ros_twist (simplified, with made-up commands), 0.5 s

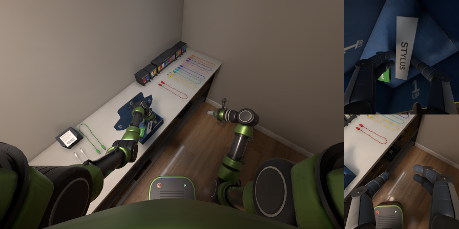R 529 -270 1094, 67 0 -74, 2 -100 3, 50, tips 0 -34 146, 12 33 147, -12 33 146. L 569 188 828, -7 17 -98, -8 -98 -17, 35, tips 0 29 145, 12 -23 146, -12 -22 147. Base. Head 0 58. Camera 102 0 1739, 53 0 -85, 0 -100 0

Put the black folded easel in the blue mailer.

right_twist: {linear: {x: 0.000, y: 0.000, z: 0.000}, angular: {x: 0.00, y: 0.00, z: 0.00}}
right_gripper: {position: 0.050}
right_thumb: {thumb_x: 0.000, thumb_y: 0.000, thumb_z: 0.000}
right_index: {index_x: 0.000, index_y: 0.000, index_z: 0.000}
right_middle: {middle_x: 0.000, middle_y: 0.000, middle_z: 0.000}
left_twist: {linear: {x: 0.000, y: 0.002, z: 0.000}, angular: {x: 0.00, y: 0.00, z: 0.00}}
left_gripper: {position: 0.044}
left_thumb: {thumb_x: 0.000, thumb_y: -0.001, thumb_z: 0.002}
left_index: {index_x: 0.000, index_y: -0.010, index_z: 0.001}
left_middle: {middle_x: 0.000, middle_y: -0.012, middle_z: 0.001}
cmd_vel: {linear: {x: 0.000, y: 0.000}, angular: {z: 0.000}}
head: {pan: 0.00, tilt: 0.00}
